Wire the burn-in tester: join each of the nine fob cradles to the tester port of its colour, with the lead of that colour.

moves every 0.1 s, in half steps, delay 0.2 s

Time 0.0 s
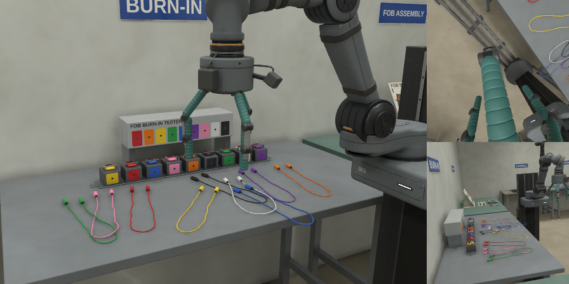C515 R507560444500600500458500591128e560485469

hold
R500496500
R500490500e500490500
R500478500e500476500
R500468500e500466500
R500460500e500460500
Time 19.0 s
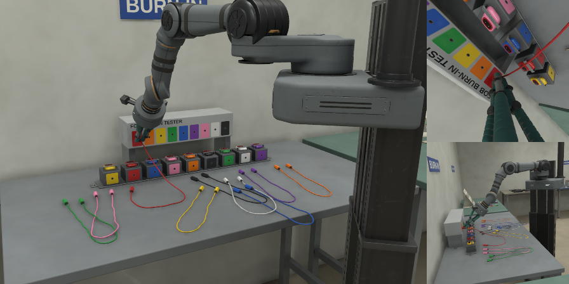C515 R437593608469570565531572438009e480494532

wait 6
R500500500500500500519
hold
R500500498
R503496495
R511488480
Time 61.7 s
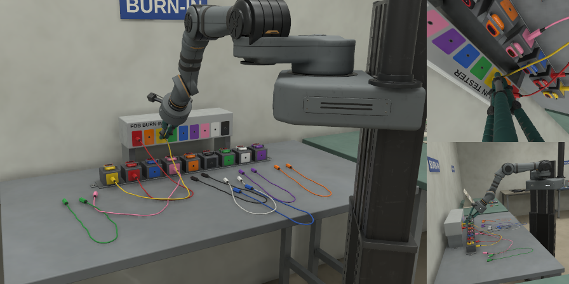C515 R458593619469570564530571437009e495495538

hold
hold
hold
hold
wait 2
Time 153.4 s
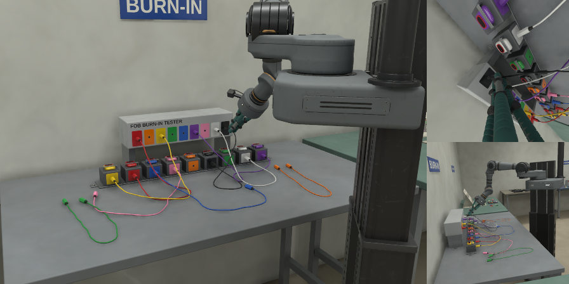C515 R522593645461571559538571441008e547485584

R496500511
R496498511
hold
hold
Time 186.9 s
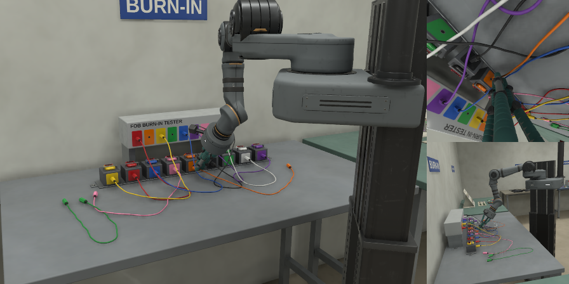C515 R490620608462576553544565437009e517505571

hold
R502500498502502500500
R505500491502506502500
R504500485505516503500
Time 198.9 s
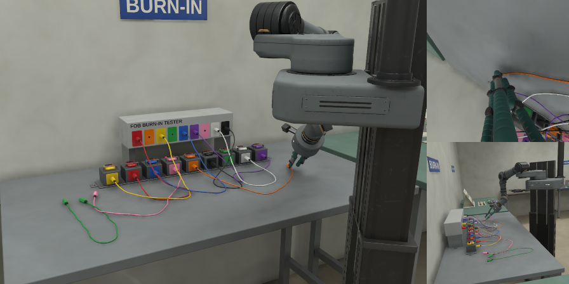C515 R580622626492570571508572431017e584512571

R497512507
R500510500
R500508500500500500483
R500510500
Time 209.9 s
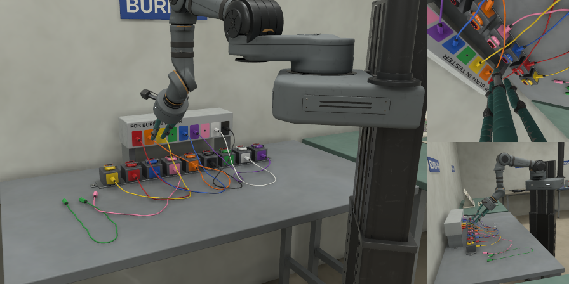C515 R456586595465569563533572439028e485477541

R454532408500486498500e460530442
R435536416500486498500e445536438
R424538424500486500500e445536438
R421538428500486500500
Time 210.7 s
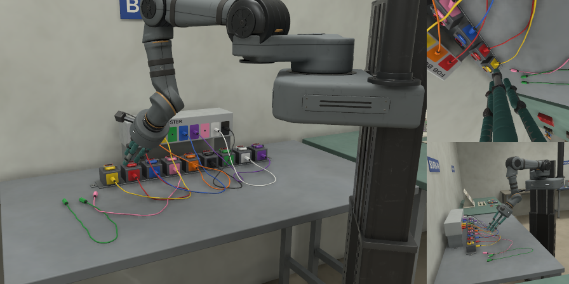C515 R435597558454569556544572447028e468488517

R434560446500490500500
R447570460500492500500
R466564479500494500500
R485550496
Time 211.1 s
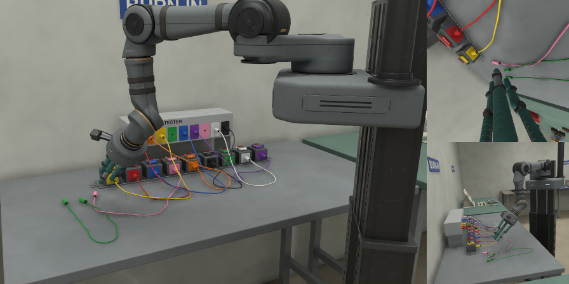C515 R419608545449569551549572451028e461499504

R496528503
hold
hold
hold
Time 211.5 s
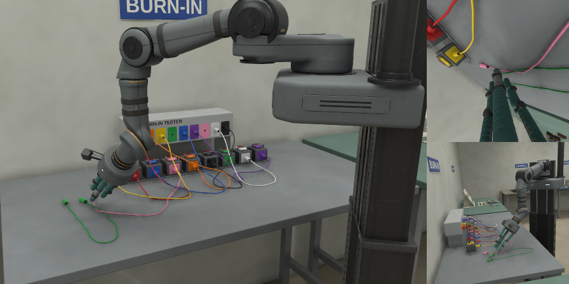C515 R414619542448569550550572452028e460510501

hold
R500500502
R500500502
R500500502
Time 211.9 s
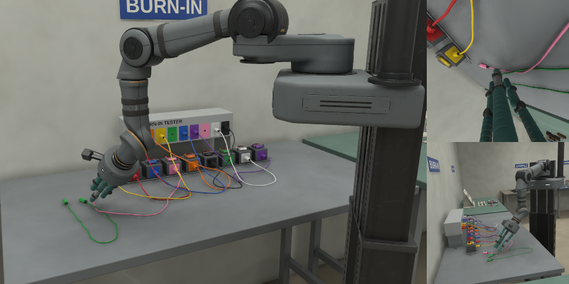C515 R414619542448569550550572452028e460510501

hold
R500500502
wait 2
R485502505500498500496
R468504512
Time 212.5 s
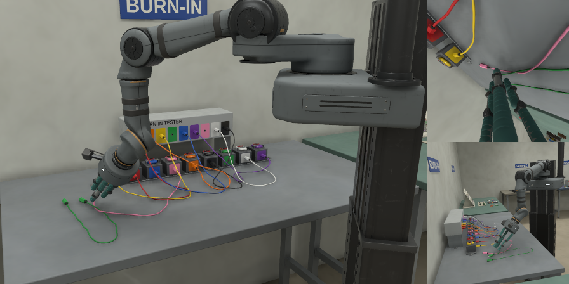C515 R415619543448569550550572452028e460510502

R456506518
R455508520
R461514519498498500500
R473518519
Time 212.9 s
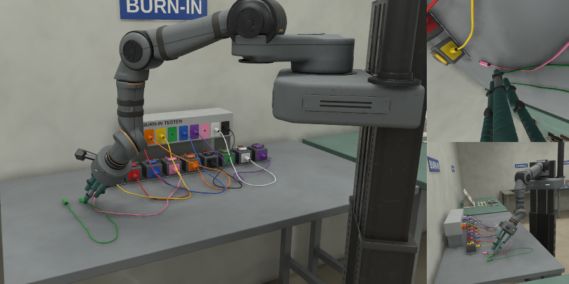C515 R407620546447569550550572453024e459512502

R484518513
R493516505
R498512500
R502508498
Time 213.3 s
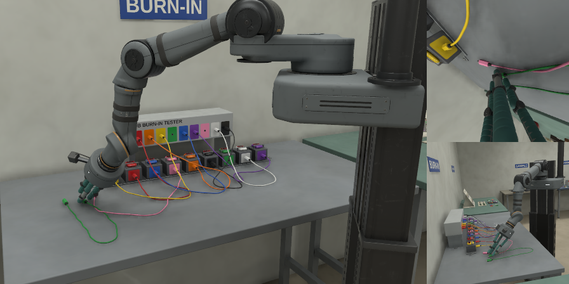C515 R402624549447570549551572452024e459517504

R509506490
R515506483
R513506484
hold
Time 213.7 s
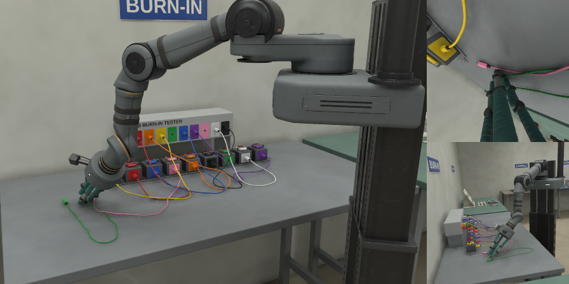C515 R403625549446569549550573453024e460518504

R505506493
hold
R505506495498498498495
R507508493500494498500
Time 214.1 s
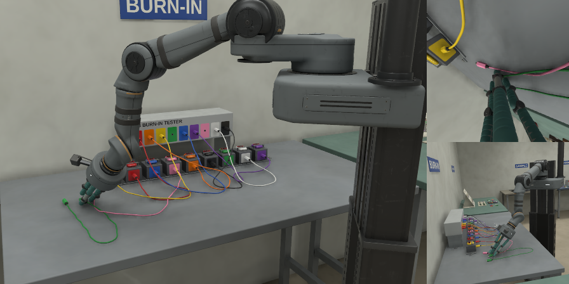C515 R404625548446569549550573453024e460518503

R507510491500492498477
R505510493
R505512495
R505512495
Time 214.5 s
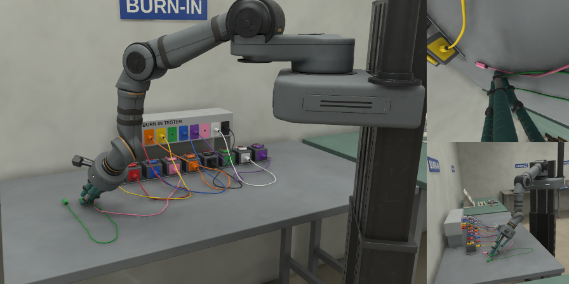C515 R404625547445568547552573455017e460518504

hold
hold
hold
hold
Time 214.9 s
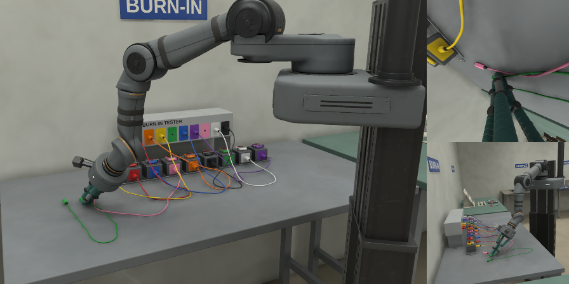C515 R405625547445569547552573455009e460519504

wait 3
R502498500
R502486500
R500478500
R500478500
R500486500
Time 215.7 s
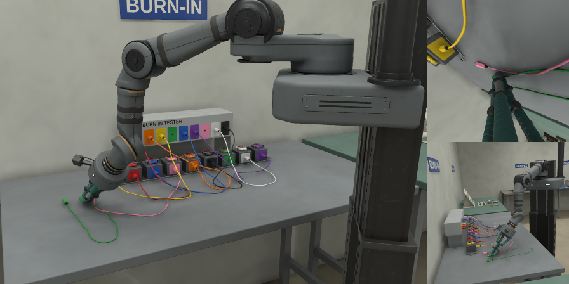C515 R405624547445569547553572455009e460517505

R500496500
hold
R500500500
hold
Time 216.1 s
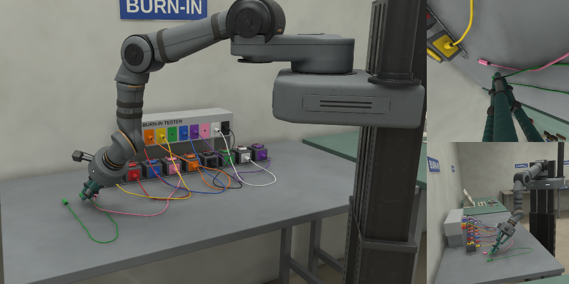C515 R405622546445569547553572455009e460514505

hold
hold
R500500498
hold
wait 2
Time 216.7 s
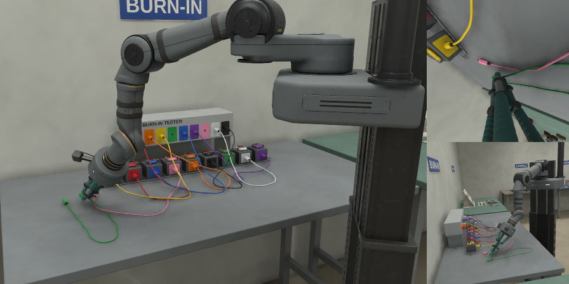C515 R405621546445569547553572455009e460514505

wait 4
R514488508
R531474517
R551458528500502500500
R565448534500506500500
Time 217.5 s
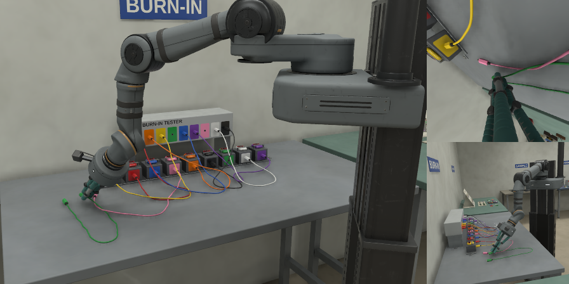C515 R406621547445569547553572455009e460513505

R572442538500508500500
R574442540500510500500
R576444544500510500500
R577450550500512498500
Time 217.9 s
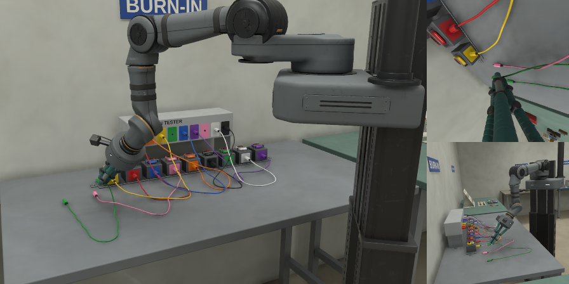C515 R419610553447569549551572453009e463501513

R579456556500512500500
R579464559500514500500
R580472563500514500500
R578478566500514500500
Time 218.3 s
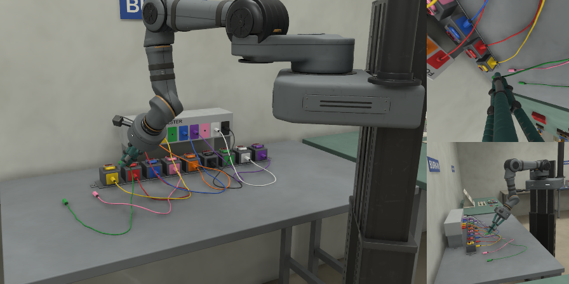C515 R436599563451570552547572449009e471489524

R579480568500512500500
R577482568500512500500
R577482570500512500500e557482563
R579482568500512500500e561480561
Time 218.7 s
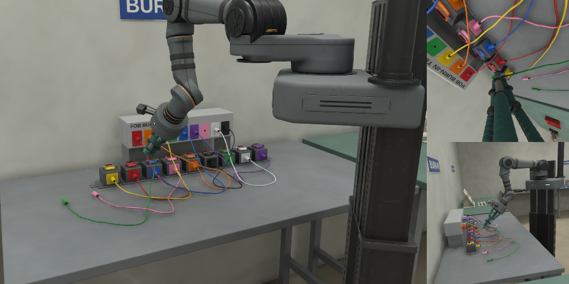C515 R453594576456570557542572445009e483484537

R575482570500512500500e560482557
R569486571500512500500
R548494579500510500500
R523502585502508500500
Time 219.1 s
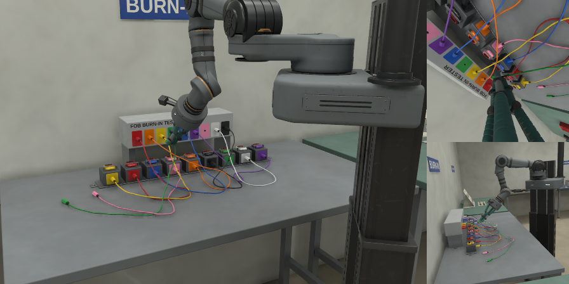C515 R467590589461570560538572442009e496480550

R494512586500506500500
R473518582500506500500
R470518564
R477512543
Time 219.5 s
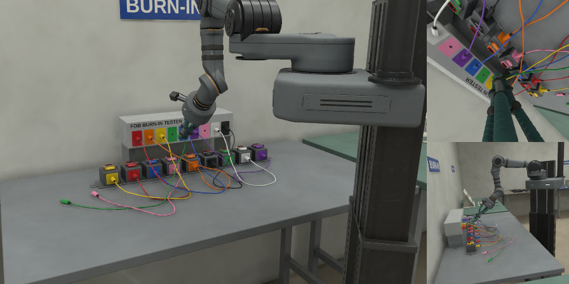C515 R476590606465570563534572439009e502480558

R489506518
hold
R498500498
hold
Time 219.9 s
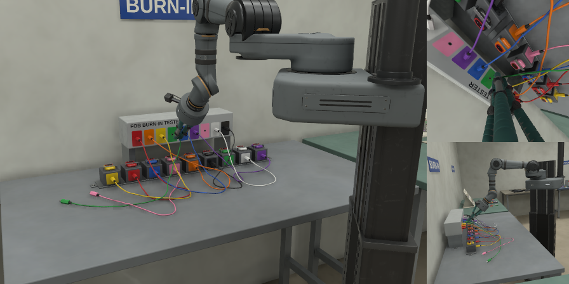C515 R471593619466570563532572438009e499484561

hold
hold
hold
hold
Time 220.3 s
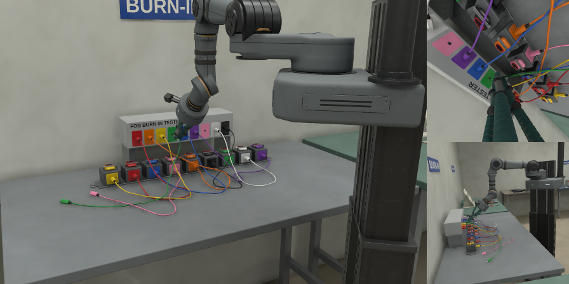C515 R471593619466569563532572439009e499484561

R497500505500502500500
R494498511
R492498514
R493500515
R494500515
R494498515
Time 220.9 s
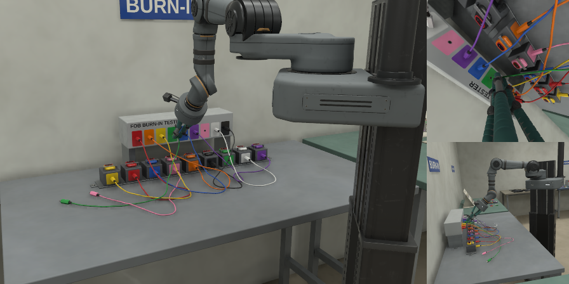C515 R469593621467570564532572438009e498484561

R493496517502500502500
R490498522504500501500
R489496528
R487494533506500501500
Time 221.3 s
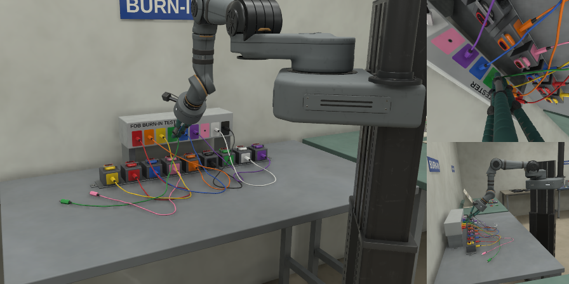C515 R469593623467570563532571438009e498485561

R487492531
R487494531
R493496517505500503500
R497500505502500502500
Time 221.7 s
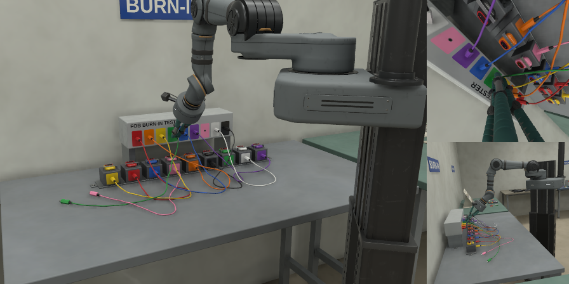C515 R468593624468570563532571438009e498485562

R498500500
hold
hold
hold
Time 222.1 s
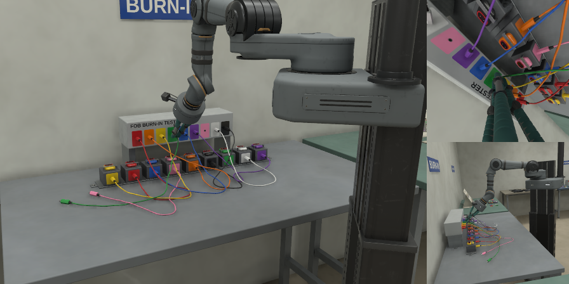C515 R468593624467570564532572438009e498485561

hold
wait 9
R500498500500500500520
hold
R502498498
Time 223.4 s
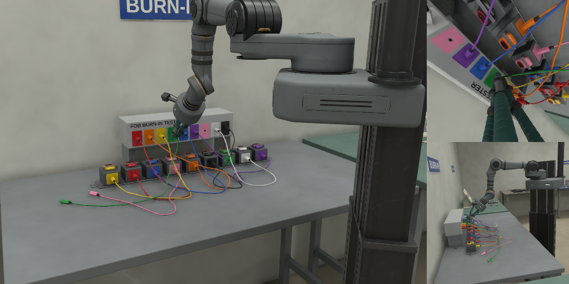C515 R468593624467570564532572438009e498485561

R503498493
R511490480
R518482464500498500500
R528474440500494500500
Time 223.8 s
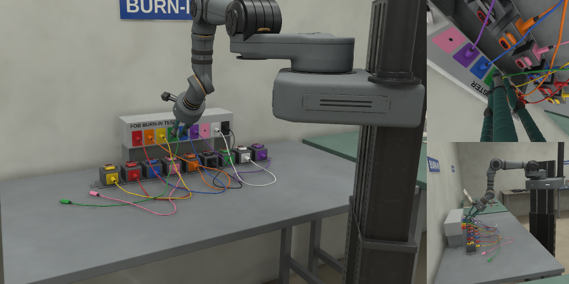C515 R468592624467570564532572438024e498484561

R535472419500492500500
R535476407500488500500
R528488402500484500500
R506502406498482500500
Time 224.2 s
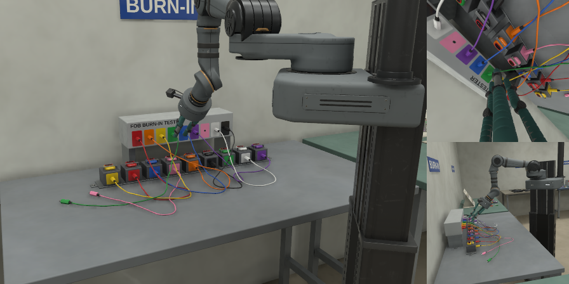C515 R474587611465570563534572439029e501478558

R481514412498480500500
R450524423500478500500
R428530433500476500500
R413534442500476500500
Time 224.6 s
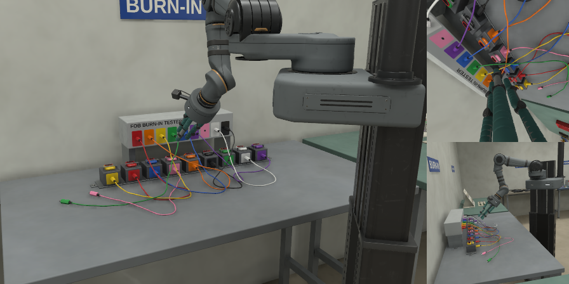C515 R475587591457570558541572444029e505477554

R412536448500476500500
R412534450500476500500
R412532450500476500500
R410532450500478500500
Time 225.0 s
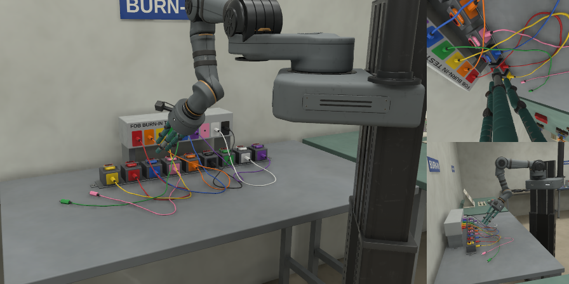C515 R458594579448569550550572452029e493484548

R410534450498478500500
R413538452498480500500
R418544457500482500500
R429556463500484500500
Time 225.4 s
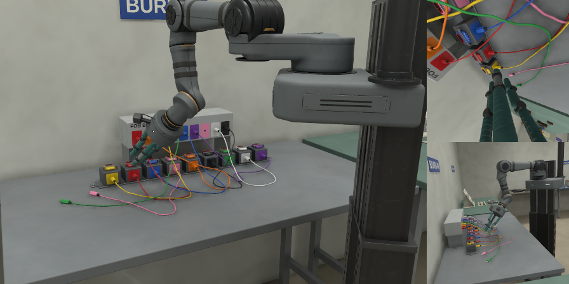C515 R441600570441569542557572460029e481491541

R445566475500488500500
R467560487500492500500
R486546498
R496524503
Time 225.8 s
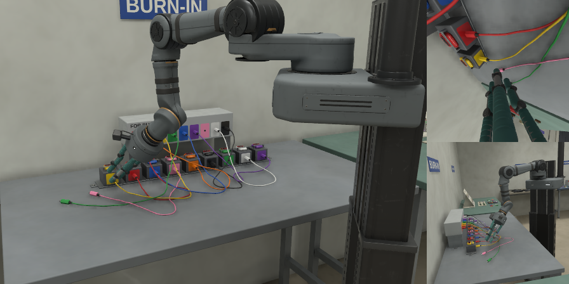C515 R424611561436570533562572468029e472503533

hold
R502500502
hold
hold
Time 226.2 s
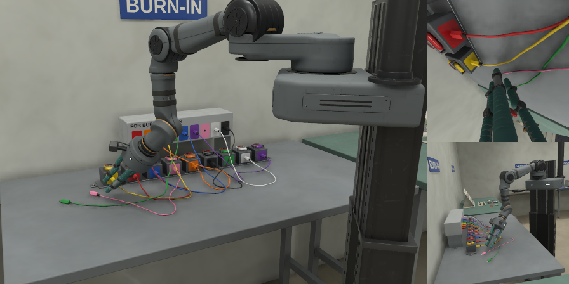C515 R421619560435569532562572469029e472509533

hold
R486504500500502500496
R471508499500504500491
R461514499500504500500
R462516500500504500493
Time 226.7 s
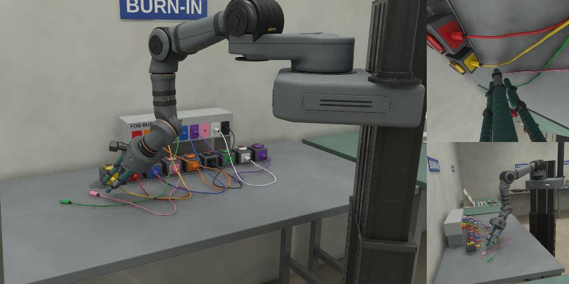C515 R421619561436570532562572469029e471510532

R468516505
R477516506
R487516504
R492512501
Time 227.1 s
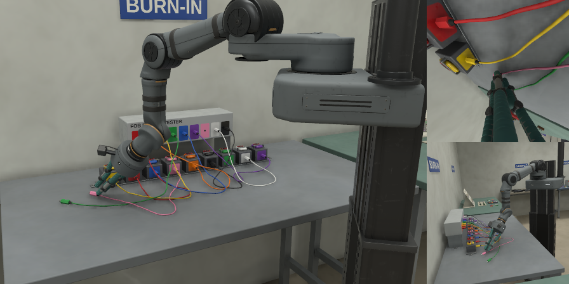C515 R413622561437570534561572467017e468514528

R498510502
R500508500500500500483
R500510500
R500512500
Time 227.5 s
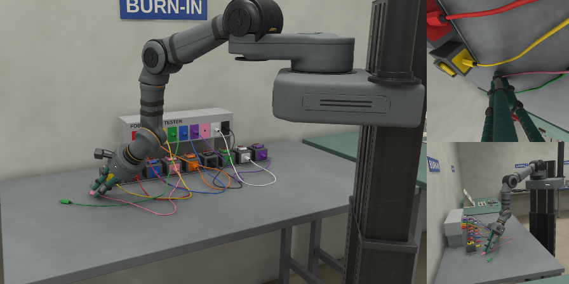C515 R410625562436569534561572467017e468517527

hold
hold
hold
hold
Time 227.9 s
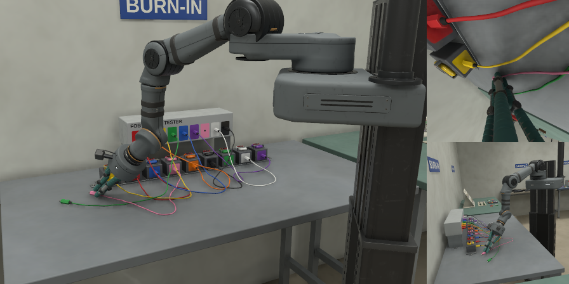C515 R410625562436569534561572467009e469518527

hold
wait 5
R510490496
R524468496500502500500
R539436501500506500500
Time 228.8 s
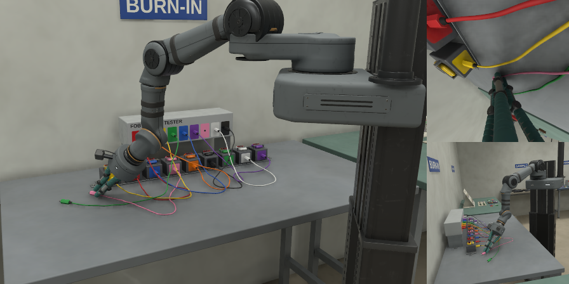C515 R411625562437569534561572467009e469518527

R553416501500508500500
R560410504500510500500
R564414507500512500500
R572424520500514500500
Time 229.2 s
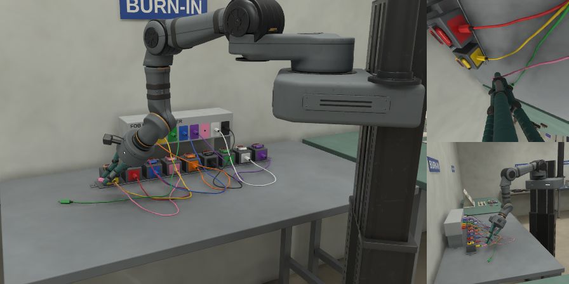C515 R420612562438569537560572465009e469505529

R581438533500516500500
R589458546500518500500
R593474555500518500500
R594484561500518500500
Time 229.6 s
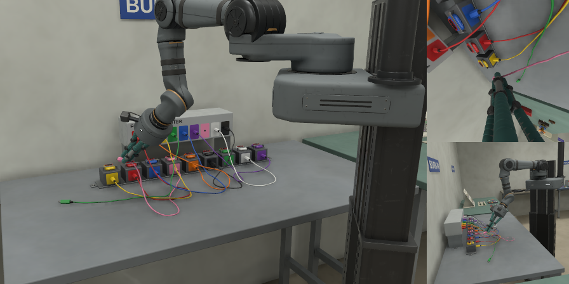C515 R436597566442570543556572458009e476488534

R592488563500518500500
R592490561500518500500
R592490561500520500500
R592490561500520500500
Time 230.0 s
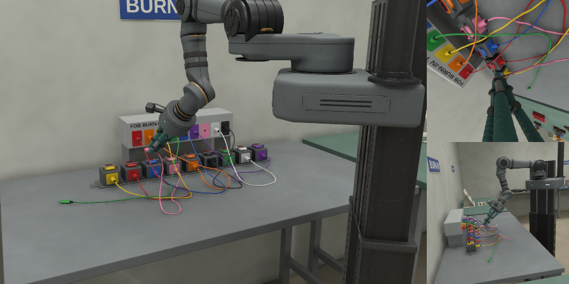C515 R456593579449570550550572451009e489484544

R592490563500520500500
R590490562500518500500e567490547
R592490561500518500500
R592490563500518500500
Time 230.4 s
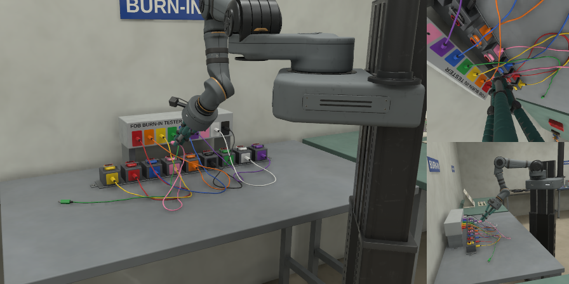C515 R473591590455569556543572445009e504482554

R592490561500518500500
R590490562500516500500
R584492565500514500500
R565498574500512500500
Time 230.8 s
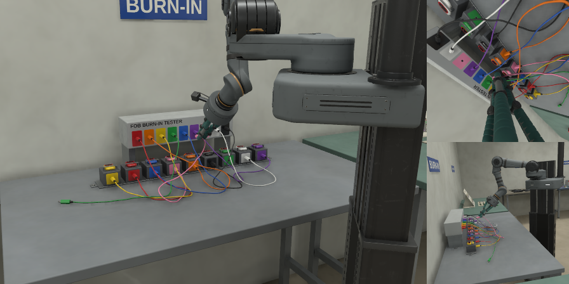C515 R495589605464569562534572440009e519479563

R538506581500512498500
R503516587500510498500
R476522583500508500500
R467520569
